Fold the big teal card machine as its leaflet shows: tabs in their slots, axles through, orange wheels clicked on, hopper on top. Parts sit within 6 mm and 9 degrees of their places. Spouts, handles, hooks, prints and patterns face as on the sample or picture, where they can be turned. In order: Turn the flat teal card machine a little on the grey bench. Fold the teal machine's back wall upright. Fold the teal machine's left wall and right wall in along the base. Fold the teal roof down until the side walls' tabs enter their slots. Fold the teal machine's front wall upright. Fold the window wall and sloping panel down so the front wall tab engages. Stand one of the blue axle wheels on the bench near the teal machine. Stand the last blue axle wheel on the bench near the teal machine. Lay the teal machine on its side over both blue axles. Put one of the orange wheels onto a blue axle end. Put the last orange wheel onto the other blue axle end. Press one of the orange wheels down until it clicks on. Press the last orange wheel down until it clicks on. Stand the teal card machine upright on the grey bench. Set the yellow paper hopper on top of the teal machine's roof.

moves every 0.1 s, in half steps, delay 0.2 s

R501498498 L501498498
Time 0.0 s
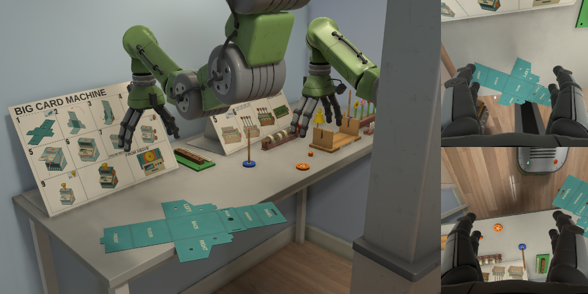C522 R563608557500600500420500440126t518426647i518574647m482574647r482426647e595568490 L447608538500600500580500560126t518574647i518426647m482426647r482574647e488561474

hold
Re498516506 Le499496502
Re495526509 Le499494502
R500498497
R495480493e498500506 L500490497
R486464485e496486505 L501478496
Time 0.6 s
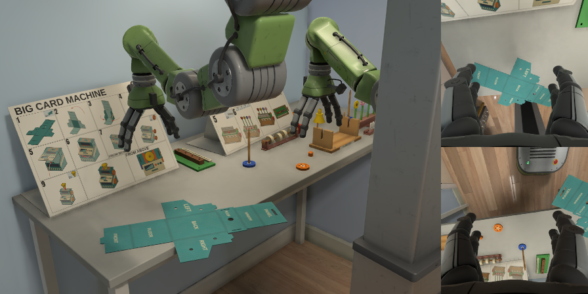C522 R563608557500600500420500440126t518426647i518574647m482574647r482426647e595571491 L447608538500600500580500560126t518574647i518426647m482426647r482574647e488560474

R468472467e501478493 L503470497e496494505
R448494447e507478482 L504466495e498504506
R437506438 L507468492
R436508442 L509470489
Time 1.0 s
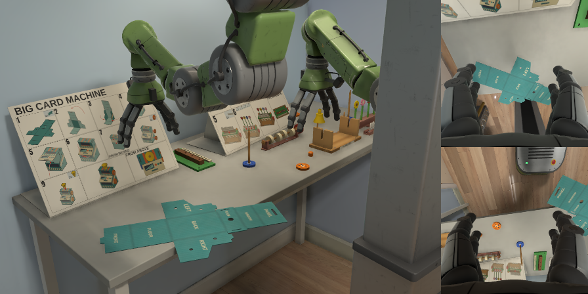C522 R558603552500600500420500440126t518426647i518574647m482574647r482426647e595567489 L448604538500600500580500560126t518574647i518426647m482426647r482574647e488560475

R447510451 L513480488
R459508462 L513486488
R478504476 L509490492
hold
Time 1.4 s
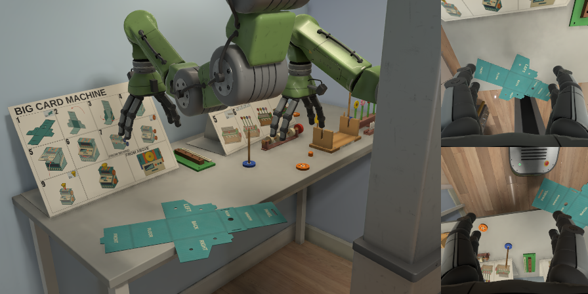C522 R545606540500600500420501440126t518426647i518574647m482574647r482426647e596567488 L450598536500600500580500560126t518574647i518426647m482426647r482574647e489559473

L501498498
hold
hold
hold
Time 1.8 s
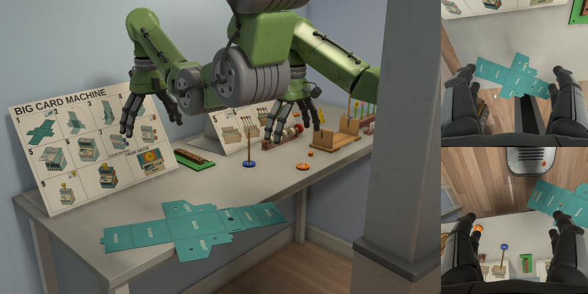C522 R544606539500600500420500440126t518426647i518574647m482574647r482426647e596567488 L450598536500600500580500560126t518574647i518426647m482426647r482574647e489558473

hold
L501498496
R501498498
L503498497
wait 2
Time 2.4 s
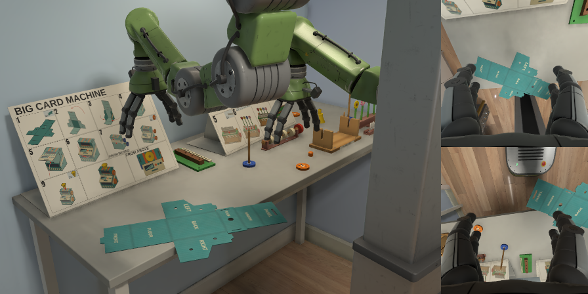C522 R544606539500600500420500440126t518426647i518574647m482574647r482426647e596566488 L450598535500600500580500560126t518574647i518426647m482426647r482574647e489559473

Re504486495 Le501488498 B499502501
Re504480495 Le501490498 B494509503
R501498496 B486520507
B479531512
B472540515
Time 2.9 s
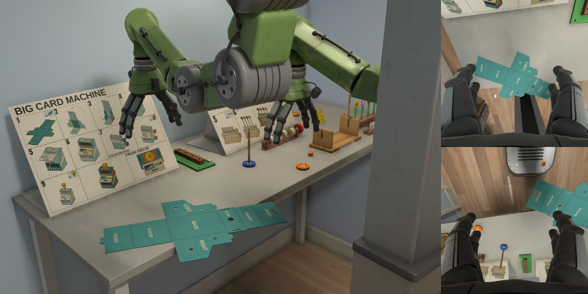C522 R543606538500600499420499440126t518426647i518574647m482574647r482426647e595564483 L449598533500600499580501560126t518574647i518426647m482426647r482574647e488557467

B467546518
B464551519
B464553520
B464552519
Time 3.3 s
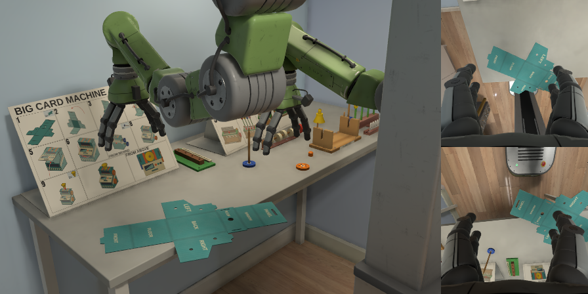C522 R531605514500600500423500436126t518426647i518574647m482574647r482426647e586564462 L438598505500600500577500564126t518574647i518426647m482426647r482574647e479557441

B466548519
B470542516
B476535514
B483526510
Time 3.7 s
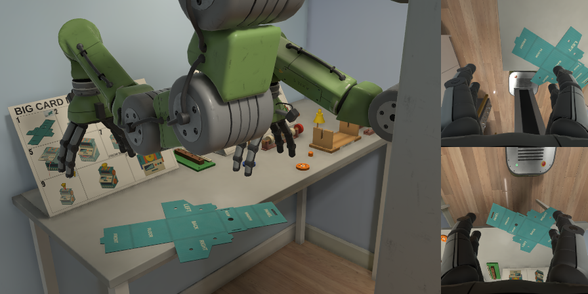C522 R519605487500600500427500432126t518426647i518574647m482574647r482426647e577564439 L426598473500600500573500568126t518574647i518426647m482426647r482574647e472557412

B490515506
hold
hold
hold
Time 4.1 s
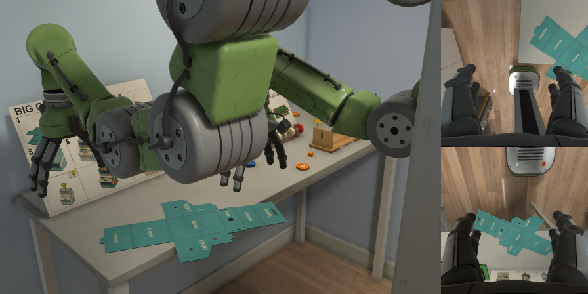C522 R514605474500600500429500430126t518426647i518574647m482574647r482426647e574564430 L422598457500600501571499570126t518574647i518426647m482426647r482574647e469557402

hold
hold
hold
R499498492 L499498492
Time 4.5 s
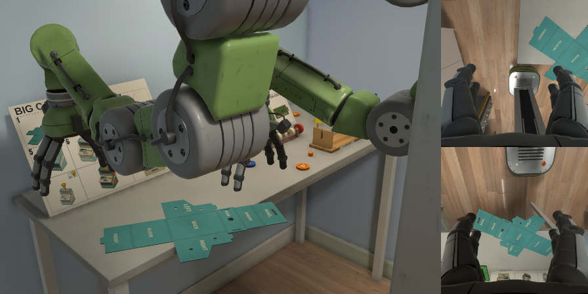C522 R515606477500600499429499430126t518426647i518574647m482574647r482426647e574564431 L423598460500600499571500570126t518574647i518426647m482426647r482574647e470557402

R500508497e497510503 L501508498e497508503
R500520503e497520503 L500520503e497520503
R502532504e497532503 L502532504e499532502
R502540501e499540502 L502540501e500540500
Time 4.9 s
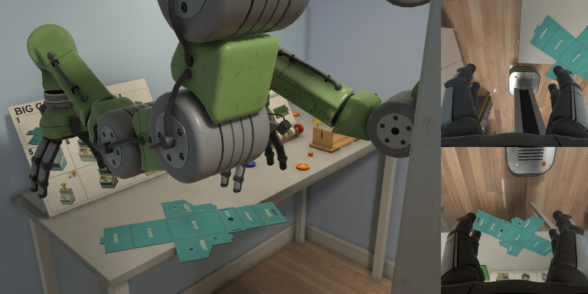C522 R514607475500600500429500430126t518426647i518574647m482574647r482426647e574566431 L422599458500600500571500570126t518574647i518426647m482426647r482574647e469559402

R503550497e500548500 L503550497e500548500
R503554497e500552500 L501552496e500550500
R503552497e500550500 L501550496e500548500
R501544498e499546502 L501544498e499544502
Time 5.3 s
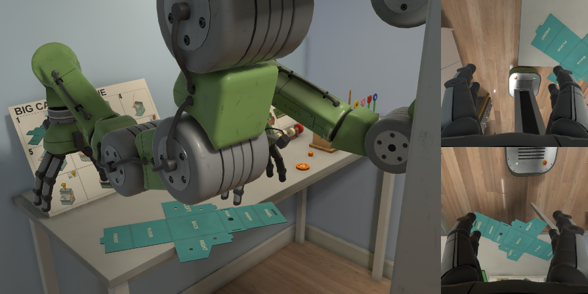C522 R514617476500600500429500430126t518426647i518574647m482574647r482426647e574576431 L422609459500600500571500570126t518574647i518426647m482426647r482574647e470569402

R501542498e499544502 L503542500e499544502
R501542498e499544502 L503540500e499544502
R501542498e499544502 L501540498e499544502
R501542498e499544502 L501542498e499544502
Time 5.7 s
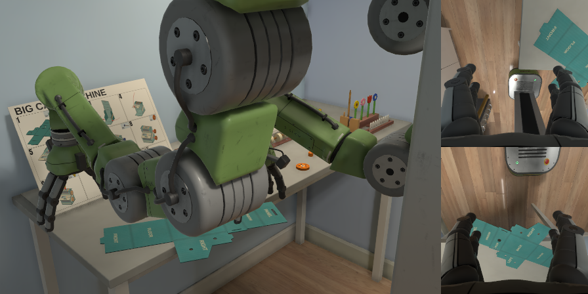C522 R514627475500600500429500430126t518426647i518574647m482574647r482426647e574585431 L422619459500600500571500570126t518574647i518426647m482426647r482574647e470579402

R501542498e499544502 L501542498e499544502
R501544498e499544502 L501542498e499544502
R501544498e499544502 L501544498e499544502
R501544498e499544502 L501544498e500544500
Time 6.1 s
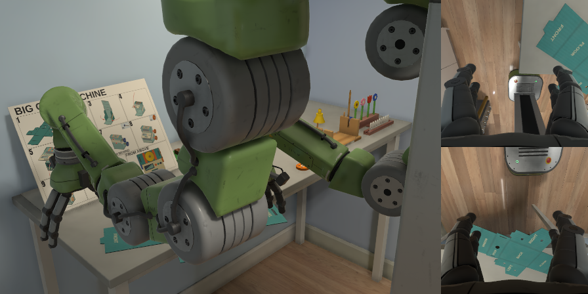C522 R514636475500600500429500430126t518426647i518574647m482574647r482426647e574595431 L422629459500600500571500570126t518574647i518426647m482426647r482574647e470588402

R501542498e499544502 L501542498e500544500
R501542498e499544502 L501540498e499542502
R501540498e499542502 L501538498e499542502
R501532498e497538503 L501532498e499538502
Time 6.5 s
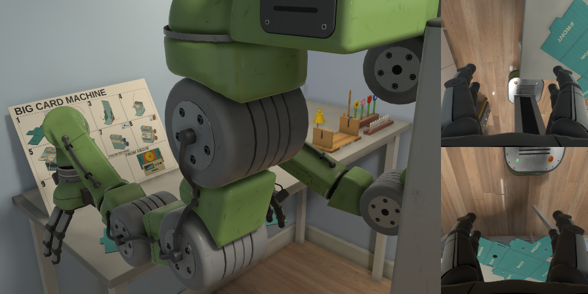C522 R514646475500600500429500430126t518426647i518574647m482574647r482426647e574604431 L422638459500600500571500570126t518574647i518426647m482426647r482574647e470598402

R501522498e497528503 L501522498e499528502
Re497514503 L501510498e499514502
hold
hold
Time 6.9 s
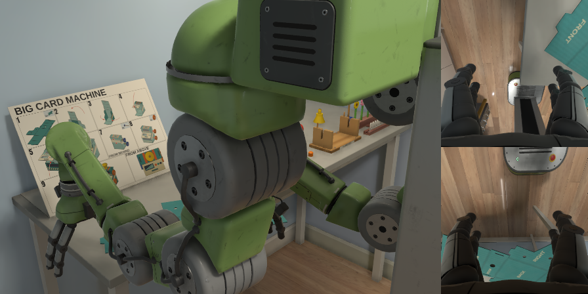C522 R514652475500600500429500430126t518426647i518574647m482574647r482426647e574610431 L422644459500600500571500570126t518574647i518426647m482426647r482574647e469604402

hold
hold
L500500497
L495500496499500502500
L485500490498502506500
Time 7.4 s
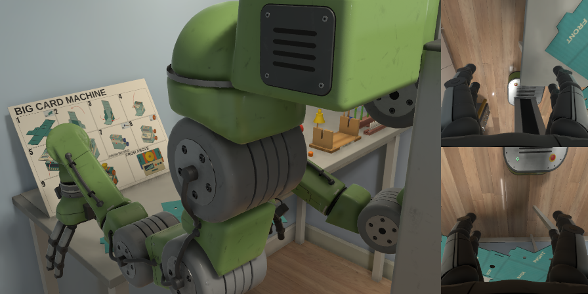C522 R514652475500600500429500430126t518426647i518574647m482574647r482426647e574610431 L422644459500600500571500570126t518574647i518426647m482426647r482574647e469604402

L472498484495504512500
L457498476493506518500
L444496470490510523500
L431492464488512529500
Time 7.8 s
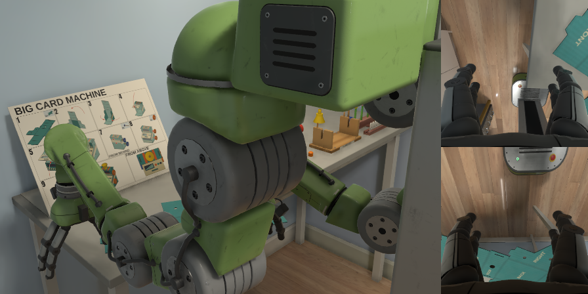C522 R514652475500600500429500430126t518426647i518574647m482574647r482426647e574610431 L416644456492600497573508568126t518574647i518426647m482426647r482574647e469604402

L418486458484514534500
L409478453483514538500
L400468451479518543500
L394456448475520544500
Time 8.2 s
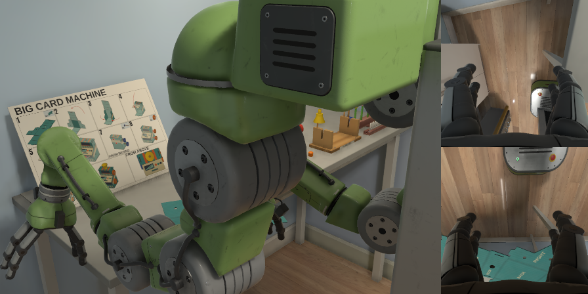C522 R514652475500600500429500430126t518426647i518574647m482574647r482426647e574610431 L398642447469594488574532559126t518574647i518426647m482426647r482574647e467605400

L391444448471522549500
L389430449467526551500
L390418453463528552500
L396406461461530554500
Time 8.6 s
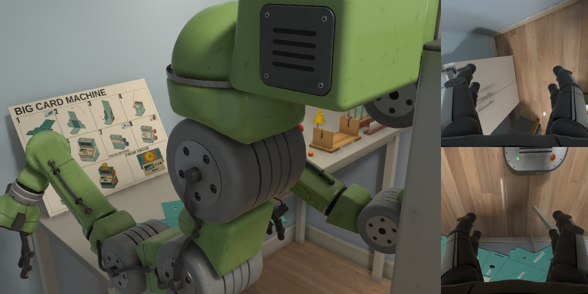C522 R514652475500600500429500430126t518426647i518574647m482574647r482426647e574610431 L374630437437575479566566537126t518574647i518426647m482426647r482574647e466606398

L404398470459532554500
L416390481454534553500
L427386493450536552500
L442388506448536551500
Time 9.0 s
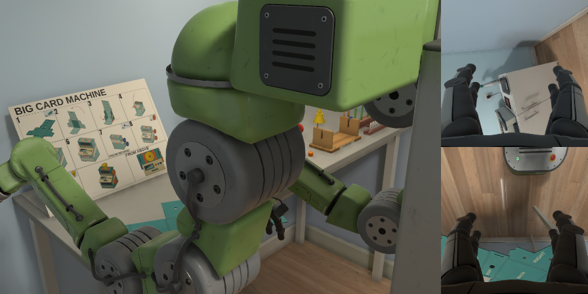C522 R514652475500600500429500430126t518426647i518574647m482574647r482426647e574610431 L352608430410539479540592500126t518574647i518426647m482426647r482574647e464607396

L456394520447538549500
L470402532444540547500
L483414544441540544500
L497430550442540540500
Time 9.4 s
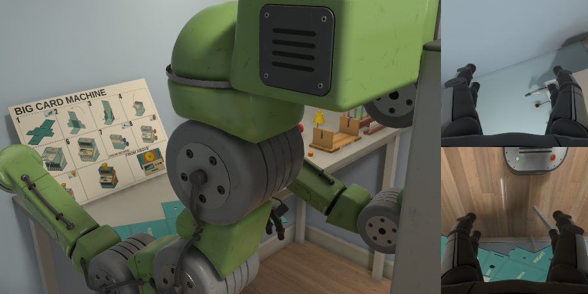C522 R514652475500600500429500430126t518426647i518574647m482574647r482426647e574610431 L341585435400501498502590457126t518574647i518426647m482426647r482574647e462608392

L508448558442542537500
L518466558441540534500
L528484559443540530500
L531500556445540527500
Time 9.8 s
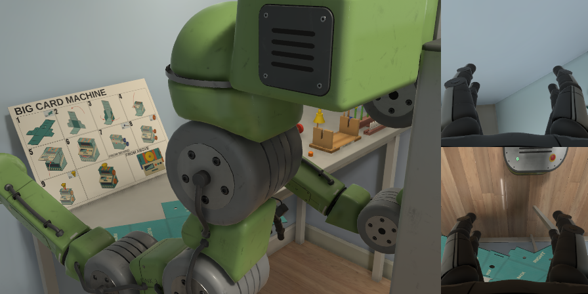C522 R514652475500600500429500430126t518426647i518574647m482574647r482426647e574610431 L342574447407480530464561429126t518574647i518426647m482426647r482574647e464601387

L535514551448538524500e502462483
L539528544449536519500
L540540537451532513500
L539540528457530513500
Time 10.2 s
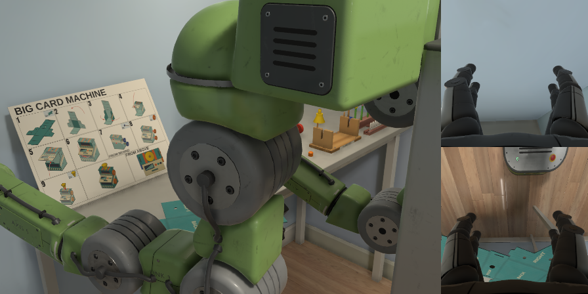C522 R514652475500600500429500430126t518426647i518574647m482574647r482426647e574610431 L349576459422483561437523426126t518574647i518426647m482426647r482574647e465592383

L537542521461528511500
L534542513465526510500
L530538508469522508500
L527532505474518506500
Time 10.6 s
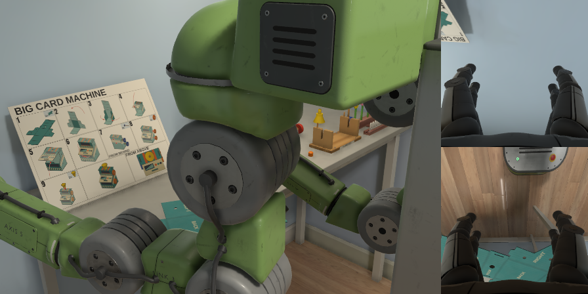C522 R514652475500600500429500430126t518426647i518574647m482574647r482426647e574610431 L357586465437497578422497437126t518574647i518426647m482426647r482574647e465591381

L523526501479514503500
L518522500485510503500
L511512499492506501500
L506504500496504502500
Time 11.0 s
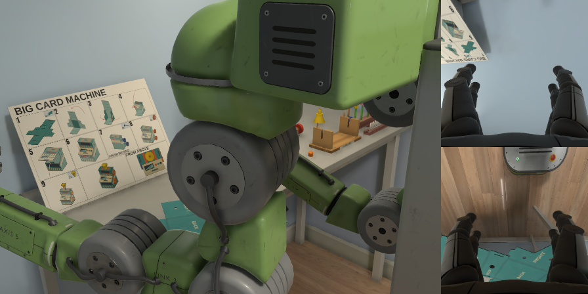C522 R514652475500600500429500430126t518426647i518574647m482574647r482426647e574610431 L362593465446508584416484447126t518574647i518426647m482426647r482574647e465591380

hold
hold
hold
hold
hold
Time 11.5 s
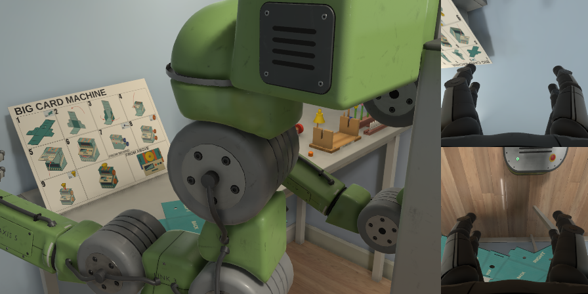C522 R514652475500600500429500430126t518426647i518574647m482574647r482426647e574610431 L362594465447509584416483449126t518574647i518426647m482426647r482574647e465591380

L504498501
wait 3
Rt500498499i500502499m500502499r500498499
Rt500491495i500509495m500509495r500491495
Rt500482488i500519489m500519489r500481489
Rt500477484i500525485m500525485r500475485
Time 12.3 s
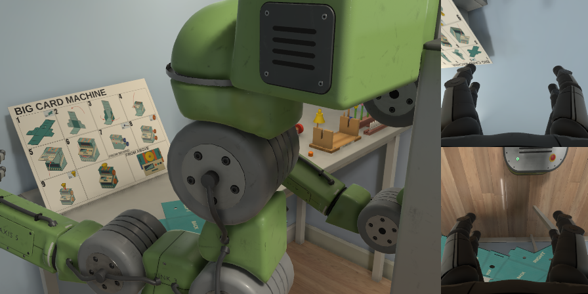C522 R514652475500600500429500430126t518423645i518576646m482576646r482424646e574610431 L362594466447509584416483449126t518574647i518426647m482426647r482574647e465591380

Rt500481485i500521486m500521486r500479486
hold
L503498500
hold
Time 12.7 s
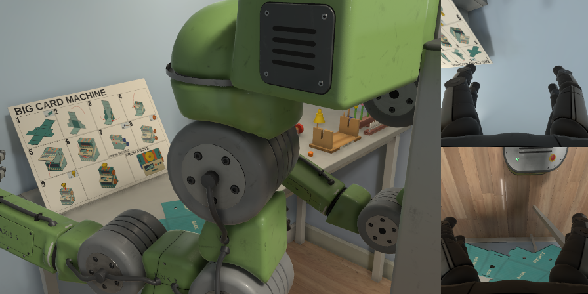C522 R514652475500600500429500430126t518400628i518601630m482601630r482399630e574610431 L362594466447509584416483449126t518574647i518426647m482426647r482574647e465591380

hold
R504496514498506499500t500506505i500494504m500494504r500506504 L527506515494502498500t500494500i500506500m500506500r500494500
R506492529500512497500t500512510i500488508m500488508r500513508 L552516532487504494500t500489500i500511500m500511500r500489500e524510505
R509490545498518496500i500488507m500488507 L573526544481506491500t500488500i500512500m500512500r500488500e533520508
R510486553498522496500t500511509i500489507m500489507r500511507 L583530551478508492500t500491500i500511500m500511500r500489500e535516509
